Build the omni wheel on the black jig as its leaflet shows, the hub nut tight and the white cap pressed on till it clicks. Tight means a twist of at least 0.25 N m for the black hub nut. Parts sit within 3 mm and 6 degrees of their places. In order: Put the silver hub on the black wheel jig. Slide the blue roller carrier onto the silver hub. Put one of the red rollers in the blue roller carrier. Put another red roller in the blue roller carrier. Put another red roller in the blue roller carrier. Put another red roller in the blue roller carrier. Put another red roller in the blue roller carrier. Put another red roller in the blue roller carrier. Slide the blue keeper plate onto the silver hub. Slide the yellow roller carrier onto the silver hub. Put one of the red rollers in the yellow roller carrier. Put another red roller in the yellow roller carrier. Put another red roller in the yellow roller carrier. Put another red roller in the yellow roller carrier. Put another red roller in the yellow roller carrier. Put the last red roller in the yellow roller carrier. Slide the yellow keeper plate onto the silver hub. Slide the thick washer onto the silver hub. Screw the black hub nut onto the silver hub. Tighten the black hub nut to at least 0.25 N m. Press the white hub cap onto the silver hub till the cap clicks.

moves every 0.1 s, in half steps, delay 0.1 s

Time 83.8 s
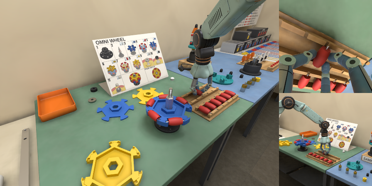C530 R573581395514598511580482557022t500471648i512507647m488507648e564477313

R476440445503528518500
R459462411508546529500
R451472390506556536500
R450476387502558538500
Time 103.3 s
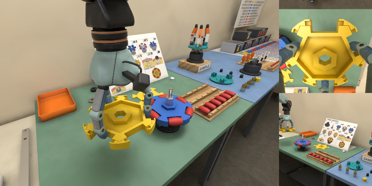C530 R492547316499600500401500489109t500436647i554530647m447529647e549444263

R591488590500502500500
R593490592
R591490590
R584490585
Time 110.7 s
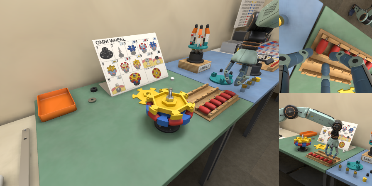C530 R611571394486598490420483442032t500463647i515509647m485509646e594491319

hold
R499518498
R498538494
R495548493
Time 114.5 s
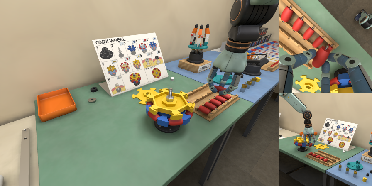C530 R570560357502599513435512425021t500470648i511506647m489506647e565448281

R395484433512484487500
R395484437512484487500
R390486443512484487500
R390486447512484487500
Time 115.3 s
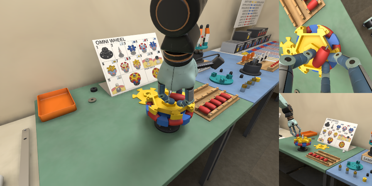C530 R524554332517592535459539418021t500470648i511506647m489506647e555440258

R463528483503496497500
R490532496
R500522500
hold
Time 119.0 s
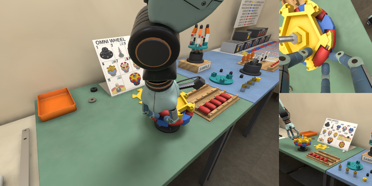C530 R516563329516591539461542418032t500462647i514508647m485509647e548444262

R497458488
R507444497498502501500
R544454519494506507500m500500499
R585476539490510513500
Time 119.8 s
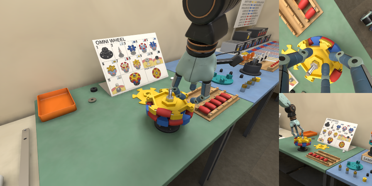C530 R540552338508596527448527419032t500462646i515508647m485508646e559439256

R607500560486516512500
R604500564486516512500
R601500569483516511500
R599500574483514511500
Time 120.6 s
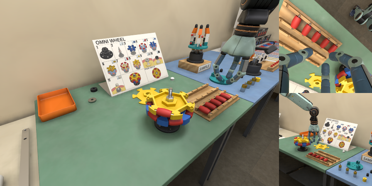C530 R583552367493600502427497431032t500462646i515508647m485508646e570451287

R582522585484516509500
R575542578485514506500
R555566555489510505500
R531580533494506502500
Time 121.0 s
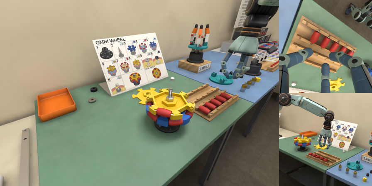C530 R600558384487599491421484441032t500462646i515508647m485508646e583470307

R510568515
R502544504
R500520500
hold
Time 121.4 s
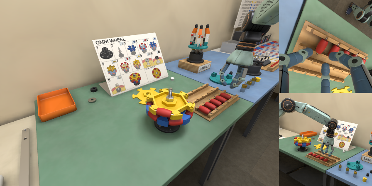C530 R602571387486598490420483442032t500462646i515508647m485508646e587481315

hold
hold
R497520497
R494538496500502500500
R492550497
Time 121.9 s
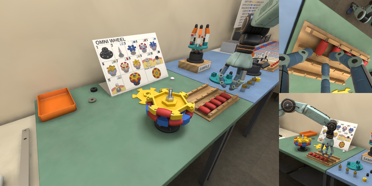C530 R602574387486599490420483442032t500462646i515508647m485508646e587481315

R494550496
R494544496
R497530497
R497516499
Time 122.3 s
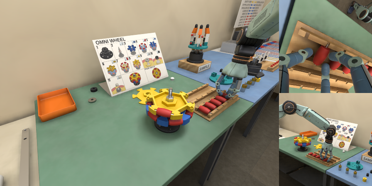C530 R601584386486599490420483443032t500462646i515508647m485508646e587485317

R499506498
hold
Rm499500501
Rt500502501i498499500m502499500
Rm502499500
Rm502499500
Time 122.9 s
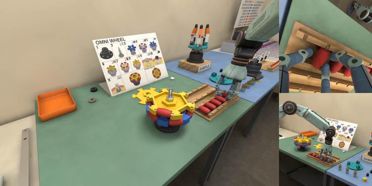C530 R600585386486599490420483443031t500462647i514508647m486508647e587485317

Rt500502501i498499500m502499500
Rt500503501
Ri498499499m502499500
Rt500504500i498499500
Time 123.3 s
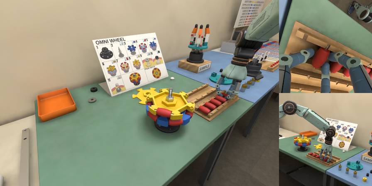C530 R600585386486599490420483443026t500465648i512507647m488507646e587485317

Rt500505499m502499500
Rt500505499i498499500
Rt500505499i497498499
Rt500505499i497497498m501498500
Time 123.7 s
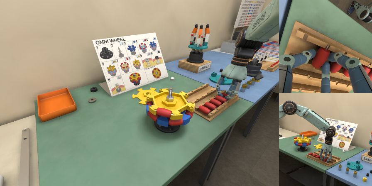C530 R600585386486599490420483443023t500469648i511507647m489507647e587485317

Rt500505499i497496498m501497500
Rt500505499i498495498m501496499
R500496500t500506499m502495498
R500482500
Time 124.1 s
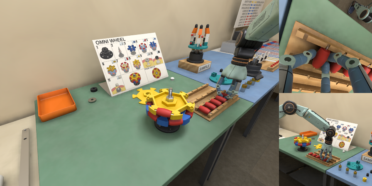C530 R600585386486599490420483443021t500470648i511507647m489507647e587485317

R500464500
R498442501
R491428499
R456430498500506494500
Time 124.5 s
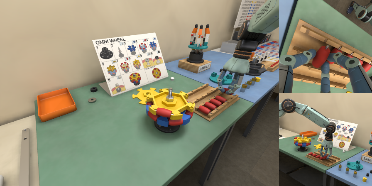C530 R600575386486599490420483443021t500470649i510506647m489506647e586482315

R418446499499510487500
R392464499500512483500
R384476497501514482500
R381482494503516481500
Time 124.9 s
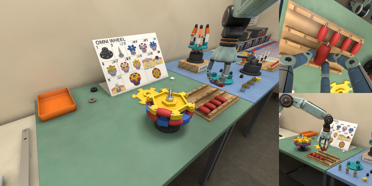C530 R582565386495600492414492449020t500470648i510506647m489505647e576473311

R378484491503516481500
R382484485503516481500
R383482477505516481500
R386484464505516481500
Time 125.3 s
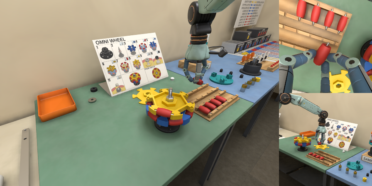C530 R556561383509599494408506460020t500470648i510506647m490505647e561469306

R389482455505516481500
R393484444505516481500
R400484435508516482500
R403482425508516482500
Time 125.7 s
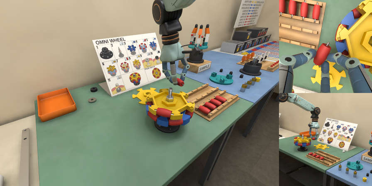C530 R533558373523597497406521472020t500470648i510506647m490505647e548466299

R407482419508516482500
R411484420508514482500
R415488422508514482500
R428500434507512486500
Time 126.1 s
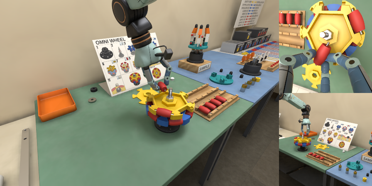C530 R513554355536593501408536484020t500470648i510506647m490505647e537463289

R447516450504510490500
R472528473
R490532491
R500522500
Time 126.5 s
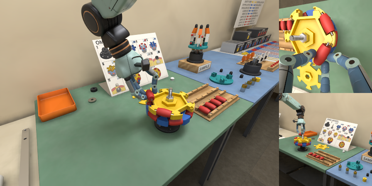C530 R504557346542591502410542491020t500470648i510506647m490505647e530464286

hold
R500502500500500500500
hold
hold
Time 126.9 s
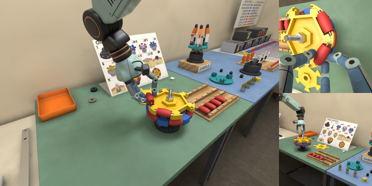C530 R504560346542591502410542491020t500470648i510506647m490505647e529465286

R500500506497506499500
R498502512495510498500
R497508510496508500500
R500512504
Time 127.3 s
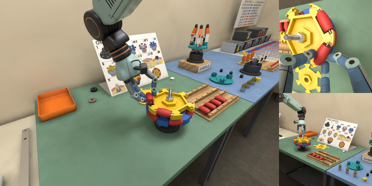C530 R504560348543590498410543494020t500470648i510506647m490505647e528468288

R502514499
R502514499
R500512500
R500510500
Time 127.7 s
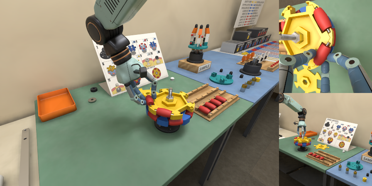C530 R504563348543590497410542495020t500470648i510506647m490505647e528469290

R500506500
hold
hold
Rt500497500i502501500m498501500
Rt500498499
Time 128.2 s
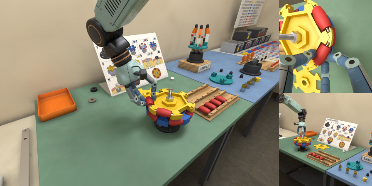C530 R504564348543590497410542495020t500470648i510506647m489505647e528470290

Rt500498499
Rt500498499i502501500m498501500
Rt500496500i502501500m498501500
Rt500495500
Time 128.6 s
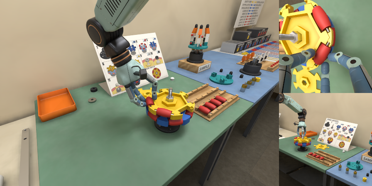C530 R504564348543590497410542495026t500466648i512507647m487507647e528470290

Rm499501500
Rt500497499i501501500m499501500
Rt500499499m499501500
Ri501500500
Rt500501500i501500500
hold
R498500501
R491492499
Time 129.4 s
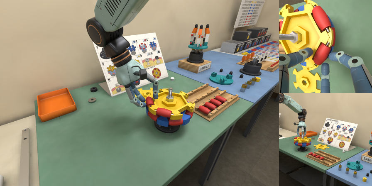C530 R504564348543590497410542495032t500462647i515508647m485508647e528470290

R485478500
R487456501
R497440503502504499500
R520438513514526503500
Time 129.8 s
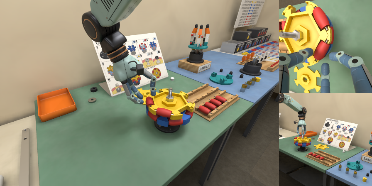C530 R502559348543590497410542495032t500463647i515509647m485508647e527469289

R545452525526550505500
R563472533533566506500
R571492536535576507500
R573500537536580509500
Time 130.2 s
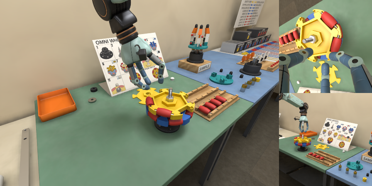C530 R510549353539592499412537531032t500463647i515509647m485508647e534463287

R574500535536580509500
R579498529534584510500
R579498524533584512500
R578498518531584513500
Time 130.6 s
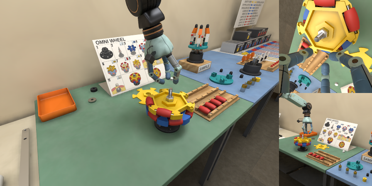C530 R526549360532595502446516583032t500463647i515509647m485508647e543458287

R580500511529582512500
R580500504527584513500
R582498501525584514500
R583498497523584514500
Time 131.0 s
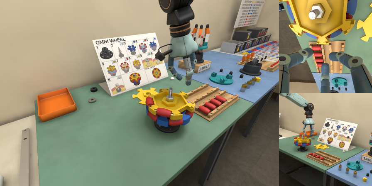C530 R543549363524597505506493600032t500463647i515509647m485508647e552453284

R581504493521582515500
R577530493519580516500
R569558494516570513500
R544580497510546509500
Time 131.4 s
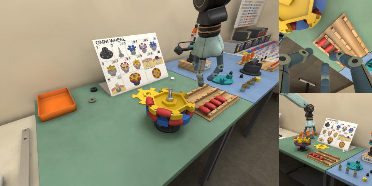C530 R561551362516598509565483574032t500463647i515509647m485508647e559449281

R523588497506522504500
R506572498
R501546497
R500522500500500500500
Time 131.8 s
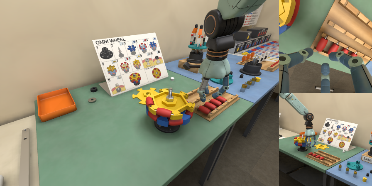C530 R567568362514598510580483558032t500463647i515509647m485508647e560453287

R500506500
hold
hold
R503518503
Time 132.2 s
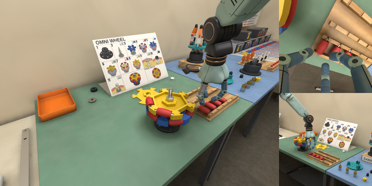C530 R567571361514598510580483557032t500463647i515509647m485508647e560454289

R506536504
R507548506
R507550506
R506542504
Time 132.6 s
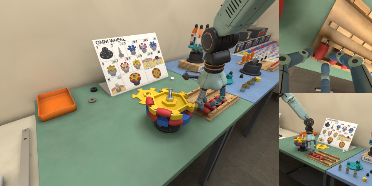C530 R568579362514599510580483558032t500463647i515509647m485508647e560457293

R505530502
R503514501
hold
R500500500
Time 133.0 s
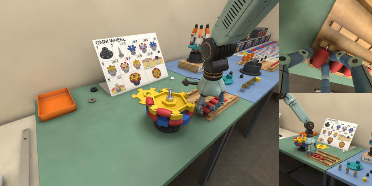C530 R569585363514598510580483558032t500463647i515509647m485508647e560460297

hold
Rt500503500i498499500m502499500
Rt500502501
Rt500502501
Rt500502501i498499500m502499500
Rt500503500
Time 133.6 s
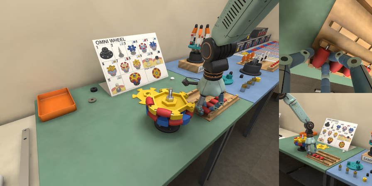C530 R569585363514598510580483558028t500465648i513508647m487507647e560460297

Rt500504500i498499500m502499500
Rt500504500i498499500m502499500
Rt500504500m502499500
Rt500504500i497498500
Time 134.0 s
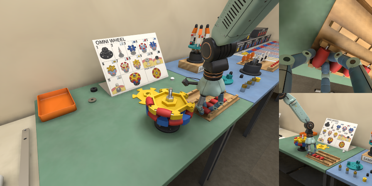C530 R569585363514598510580483558024t500469648i512507647m488507647e560460297

Rt500505499i497498499m503498499
Rt500506499i497497498
Rt500507498m504497498
Rt500507498i498496498
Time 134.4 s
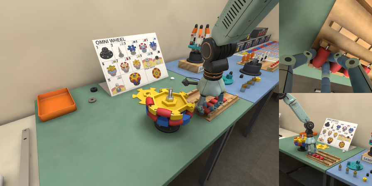C530 R569585363514599510580483558022t500470648i511507647m489507647e560460297

R500498500t500507498i498495498m503496498
R500482500
R500462500
R500438500
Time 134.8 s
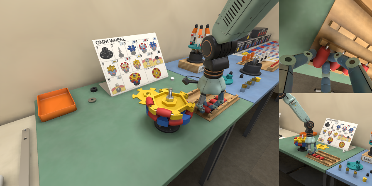C530 R569582363514598510580483558021t500470648i511507647m489507647e560459296

R496416502499498498500
R486400502495490498500
R468394502488478498500
R439422505477454496500
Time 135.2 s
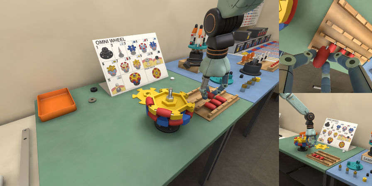C530 R567563363515599509576483562021t500471648i511507647m489507647e561453287

R411460508467430494500
R394484511461418494500
R392492510459416499500
R393494507458418504500
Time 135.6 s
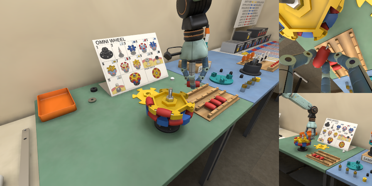C530 R548554364518598493535500594021t500470648i511507647m489507647e555456290

R391496508456418509500
R393496509458422513500
R398498509458424515500
R414510507463438515500
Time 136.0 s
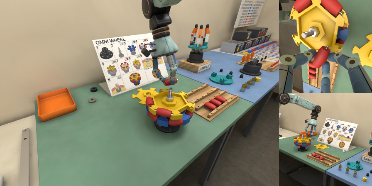C530 R525552365522594475475531592021t500471648i511507647m489507647e544471302

R434524503471454514500
R467534503484474509500
R489538500
R500524500
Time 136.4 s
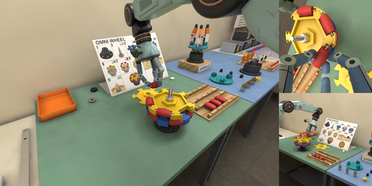C530 R513557366524590465448543574021t500471648i511507647m489507647e536488310

R500508500
hold
hold
R503504501502502499500
R503510501502504499500
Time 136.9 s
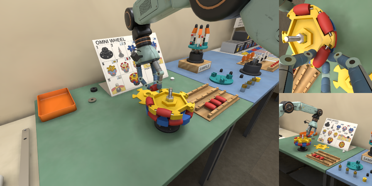C530 R513559366524591465448542574021t500471648i511507647m489507647e536489310

R503512501
R501512502
R500514500
R500514500
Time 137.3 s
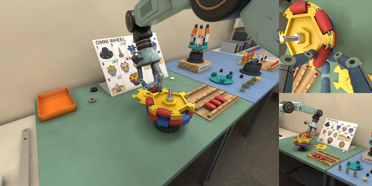C530 R514562366524591465449542575021t500471648i511507647m489507647e536489311

R500512500
R500510500
R500506500
hold
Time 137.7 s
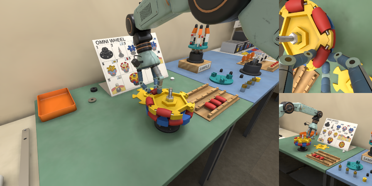C530 R514564366524591465449542575021t500470648i511507647m489507647e536490311

hold
Rt500497500i502501500m498501500
Rt500498499
Rt500498499
Rt500498499i502501500m498501500
